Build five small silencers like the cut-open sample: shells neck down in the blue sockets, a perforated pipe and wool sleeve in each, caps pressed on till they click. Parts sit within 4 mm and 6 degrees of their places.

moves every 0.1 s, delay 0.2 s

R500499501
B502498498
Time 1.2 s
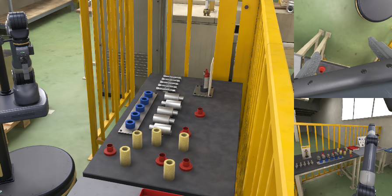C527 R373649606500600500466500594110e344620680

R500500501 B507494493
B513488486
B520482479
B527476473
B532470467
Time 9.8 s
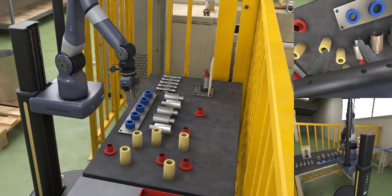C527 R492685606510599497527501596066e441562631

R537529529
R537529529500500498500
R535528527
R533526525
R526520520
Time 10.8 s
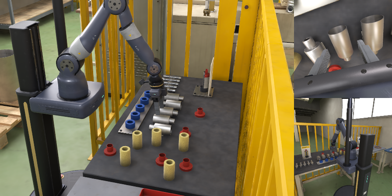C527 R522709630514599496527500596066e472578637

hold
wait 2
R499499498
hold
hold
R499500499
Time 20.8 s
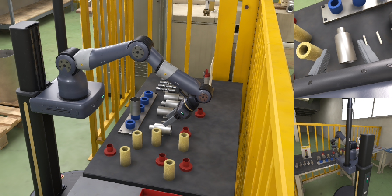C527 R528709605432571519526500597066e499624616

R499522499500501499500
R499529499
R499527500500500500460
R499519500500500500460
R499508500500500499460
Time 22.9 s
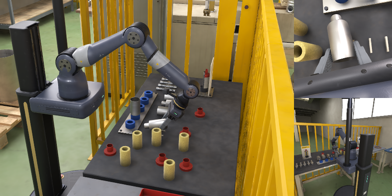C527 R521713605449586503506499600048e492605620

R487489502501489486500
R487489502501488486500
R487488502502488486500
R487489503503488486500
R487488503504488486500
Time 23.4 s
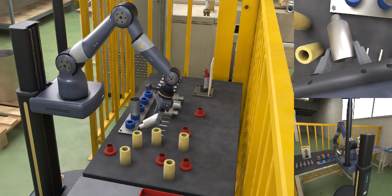C527 R514708606475597496483500599048e478586624

R487488504504489487500
R487489504504489487500
R487489504505488487500
R487489504506488487500
R486488504507488487500
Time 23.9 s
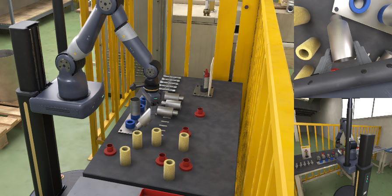C527 R508703609501600500462500592048e463574624

R486489505507488488500
R486489505507488488500
R486489506508488488500
R486489506509487488500
R486490506509487489500
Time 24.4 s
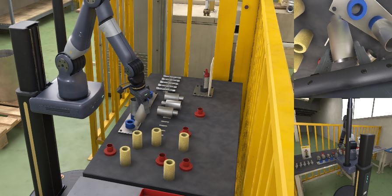C527 R501697612523596516442500582048e451567622

R486490506510487490500
R486491506510488490500
R485492506511488490500
R484494507511488490500
R484495507511488491500
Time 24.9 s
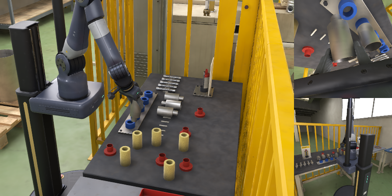C527 R493692615535585539425500566048e445567616

R486499506511489492500
R488503504509490494500
R491507503506493496500
R495508502503497498500
R498505501
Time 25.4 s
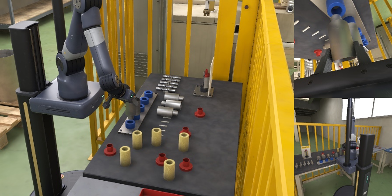C527 R486693618536572560414501551048e446571605

R499502500500499500500
hold
hold
hold
hold
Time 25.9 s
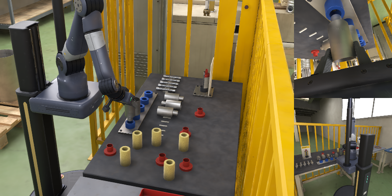C527 R486694618536571561414501550048e448573603

R499504500501501500500
R499509500
R499512500
R499514500
R499514500
R499513500
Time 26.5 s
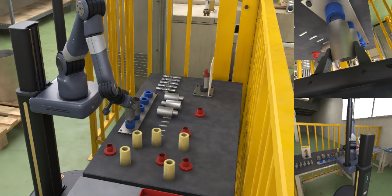C527 R486699618536570561414500551048e451577599

R500507500
hold
hold
hold
R499500501500500500510
R499500501500500500509
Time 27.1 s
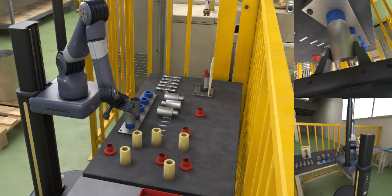C527 R486703618536571561414500551048e453579596

hold
hold
R500496500
R500490500
R499478500
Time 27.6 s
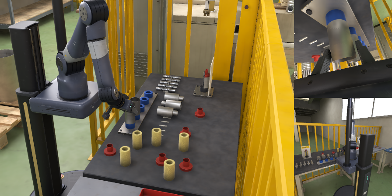C527 R486703618536571561414500551057e453579597

R499465500
R500454500
R500448500
R500445500
R499444501
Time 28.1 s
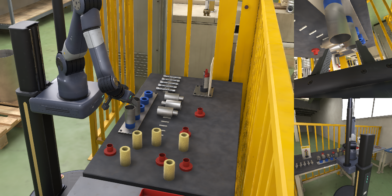C527 R486686618536571561414500551057e440566612

R499446500500500500509
R499449498498501501500
R497458497497502503500
R496472496495504505500
R495489494493506508500
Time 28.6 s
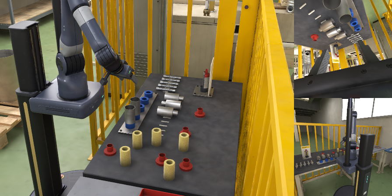C527 R485658618536573558415500552066e423558633

R493504492491507511500
R492514491490508512500
R492518490489510512500
R492518490490510512500
R491518490490511513500
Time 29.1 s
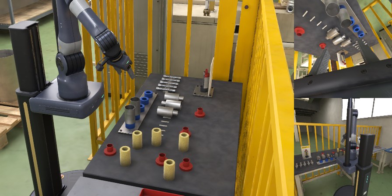C527 R482657614528586542423494563066e417557639

R492517490491511513500
R492516490491511513500
R493516490491512512500
R493517489491512512500
R494517489492513512500
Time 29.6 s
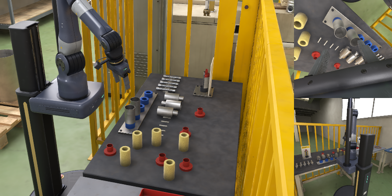C527 R477666609512597522440490579066e419558638

R495516489491513511500
R496515488490513510500
R497515488490513509500
R500514487489513508500
R502513486488513506500
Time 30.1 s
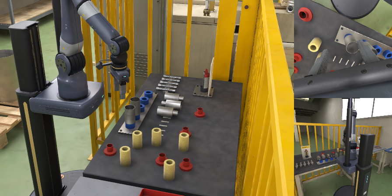C527 R474675603495600504463494593066e428559633

R505511485486512503500
R508509485484511500500
R512507486483509498500
R514507488483508497500
R518507490483508495500
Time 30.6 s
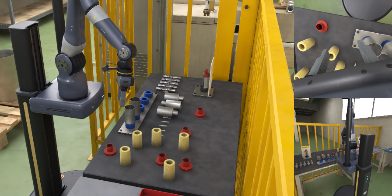C527 R477681595487597481484517597066e437561631

R522508493484507492500
R526508498485506490500
R530508503487506488500
R533508508490504485500
R535508512493502482500
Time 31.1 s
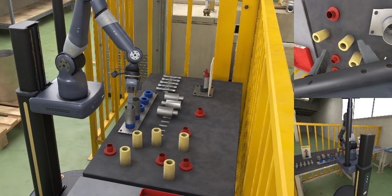C527 R489686591494589455501546589066e449564632

R535509520497502481500
R535512528501501481500
R532514536505501481500
R528517544508501482500
R524518549511500485500
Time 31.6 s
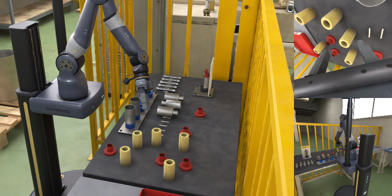C527 R509691602520583448520549585066e458569638

R521519551513499486500
R518519552514499487500
R516520553515498488500
R513518551515498490500
R510517547514497491500
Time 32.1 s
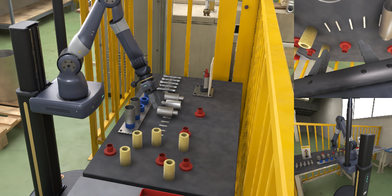C527 R521702629543583465530523593066e468574647

R508513539511497492500
R505508526508498495500
R503504514505499497500
hold
hold
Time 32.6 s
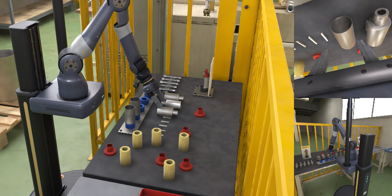C527 R526709649555582484527501596066e473580654

hold
R499499499
hold
hold
R500499498
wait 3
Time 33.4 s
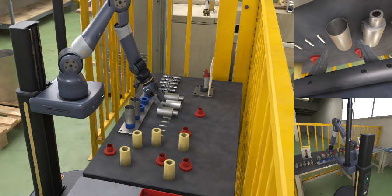C527 R527709649556582485527500596066e473580654

R499511500
R498522500
R499528500
R500527500500500500460
R499518500500500500460
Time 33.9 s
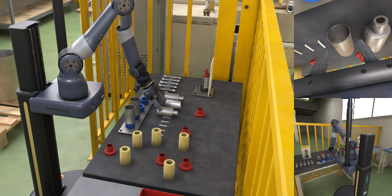C527 R526717649556582485527500596066e480586655

R498508499500500500460
R499501499500500499460
R499500499500500500460
R499500499500500500490
R499500499500500500490
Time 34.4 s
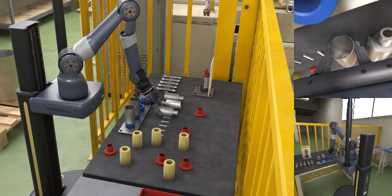C527 R526722649556582484527500596048e484590656

R499500499500500500490
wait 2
R499494499
R500485498
R501470494498502499500
R503459488495504499500
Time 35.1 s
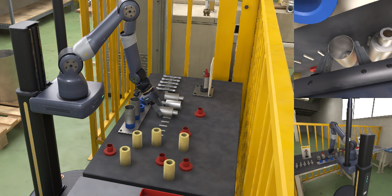C527 R526721649555582484527500596048e482588656

R507457477491507498500
R510462468488511498500
R510471463486513499500
R508478462485513500500
R504482464486514502500
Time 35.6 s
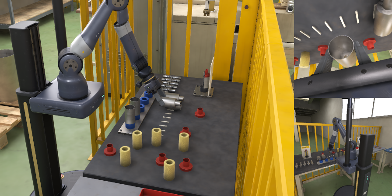C527 R530701638554577466539513591048e469576653

R499484467488515504500
R492487471490515507500
R487489475491514510500
R483491480493513512500
R480493484495513513500
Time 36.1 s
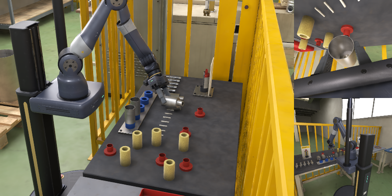C527 R529693621534571438558536573048e470577651

R478493489497512515500
R477494493499511516500
R477494498502510516500
R478494502504508517500
R479494506506507517500
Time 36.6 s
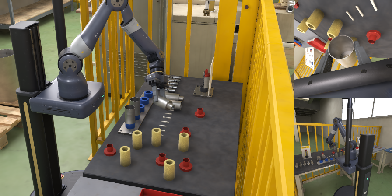C527 R518689615500572430560556557048e471577649

R480495509507507516500
R480495512508506516500
R481495515510505515500
R483495517512504514500
R485494517514503513500
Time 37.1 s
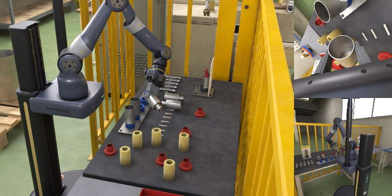C527 R507687620469576443548565559048e472578648

R486492518515501512500
R488491519516500510500
R489490520517500509500
R491490520517500509500
R493489520517499508500
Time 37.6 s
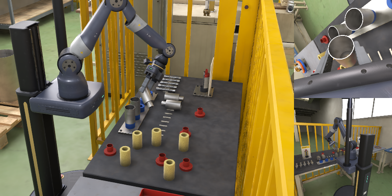C527 R500683631450580466536555575048e470576646

R494489520518499507500
R494488520518499508500
R494487520518499508500
R495487521517500508500
R496488521517500509500
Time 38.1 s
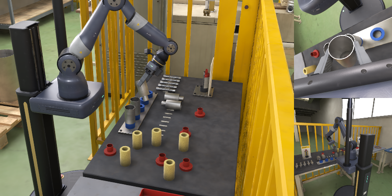C527 R497677642439579491528532591048e470576644

R496493522517501510500
R495500521516501511500
R496513518513502510500
R497526515510502508500
R497536511507501506500
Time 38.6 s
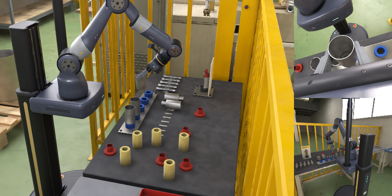C527 R495675654426566515525507597048e477582644

R498540506504501504500
R498532502
R499520500
R499509500
hold
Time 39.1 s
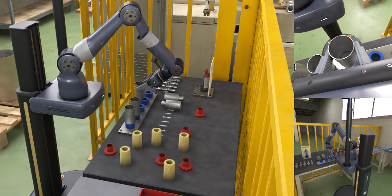C527 R495692658421557522527500596048e488594644

hold
hold
R499503499501500500500
R499508499
R499512499
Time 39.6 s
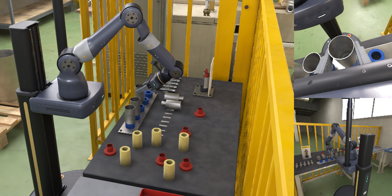C527 R495695658422558522527500596048e488595644

R499514499
R499514499
R499512499
R499507500
hold
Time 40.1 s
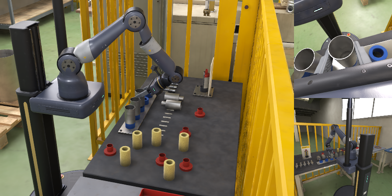C527 R495702658421558522527499596048e492600644

hold
R499499499
R499499499500500500510
R499499499500500500509
hold
hold
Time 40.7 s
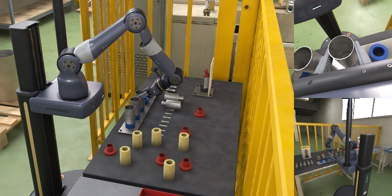C527 R495703658421558522527500596057e492600644

R499499500
R499493500
R499486500
R499477499
R502470500500500500509
R512475502499500498500
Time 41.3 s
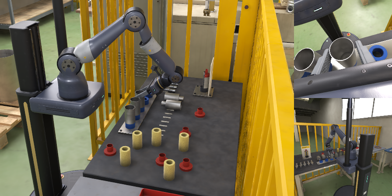C527 R495699658422558522527500596057e489596644

R524486504499500495500
R537500506498500492500
R546510508498500491500
R551516509498500490500
R551518509497500490500
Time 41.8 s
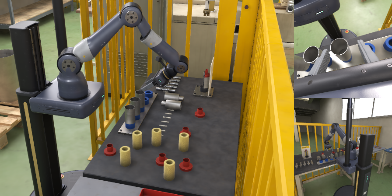C527 R508691660427565521527500596066e490597646

R551519508497500490500
R550520508498500489500
R544522507498500490500
R537522507498500492500
R524519504499500494500
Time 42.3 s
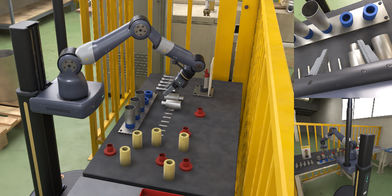C527 R536701664440578517527499596066e499615649

R511514501
R504508500
hold
hold
hold
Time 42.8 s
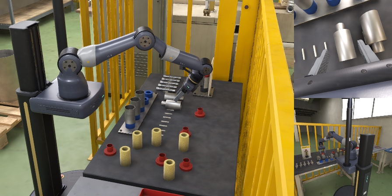C527 R545709666445582516526499596066e502623650

R499511499
R499522499499500499500
R498528499
R498526499500500500460
R499518499500500500460
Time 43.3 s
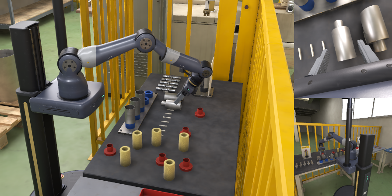C527 R545715666445582515527500596066e503628650

R499508499500501500460
R499501500500500499460
R499500499500500499460
R499500499500500500490
R499500499500500500490
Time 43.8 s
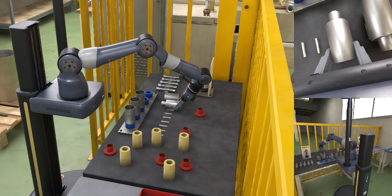C527 R545722666445582515527500596048e504632650

R499500500500500499490
hold
hold
R499493500
R498487500500501498500
R495480501499502494500
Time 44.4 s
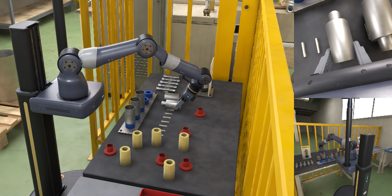C527 R545722666445582515527500596048e504631650

R490477503497503491500
R486478504496504487500
R484481504495505484500
R483483504494506483500
R483484505494506484500
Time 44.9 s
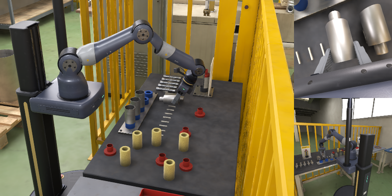C527 R541712668461591514532500595048e495606652

R483485505494506484500
R484486504493506484500
R483487503493506484500
R483487503492506484500
R483487503492506484500
